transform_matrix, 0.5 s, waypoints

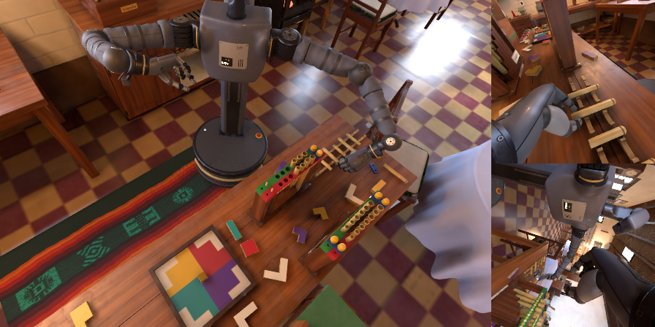R 418 -121 1121, 31 84 -44, -93 35 2, 14, tips 15 27 124, 15 67 125, 6 43 74, -10 40 66, -21 39 60. L 435 521 784, -31 -30 -90, -70 72 0, 7, tips 15 -31 124, 16 -63 126, 6 -43 74, -10 -40 66, -21 -39 60. Base. Camera 1093 72 1730, -53 3 -84, -7 99 8
right matrix: -0.175 -0.935 0.309 0.418 -0.407 0.355 0.842 -0.121 -0.896 0.022 -0.443 1.121; gripper: 0.014; thumb: 0.015 0.027 0.124; index: 0.015 0.067 0.125; middle: 0.006 0.043 0.074; ring: -0.010 0.040 0.066; little: -0.021 0.039 0.060
left matrix: -0.646 -0.698 -0.308 0.435 -0.632 0.716 -0.297 0.521 0.428 0.003 -0.904 0.784; gripper: 0.007; thumb: 0.015 -0.031 0.124; index: 0.016 -0.063 0.126; middle: 0.006 -0.043 0.074; ring: -0.010 -0.040 0.066; little: -0.021 -0.039 0.060
base: 0.000 0.000 0.000

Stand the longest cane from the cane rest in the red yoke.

right matrix: -0.175 -0.935 0.309 0.418 -0.406 0.355 0.842 -0.122 -0.897 0.022 -0.442 1.121; thumb: 0.015 0.026 0.124; middle: 0.006 0.044 0.074; little: -0.021 0.039 0.059
left matrix: -0.647 -0.698 -0.306 0.435 -0.633 0.716 -0.296 0.522 0.426 0.002 -0.905 0.780; gripper: 0.000; thumb: 0.016 -0.042 0.122; index: 0.018 -0.050 0.123; middle: 0.006 -0.043 0.072; ring: -0.010 -0.040 0.064; little: -0.021 -0.039 0.058
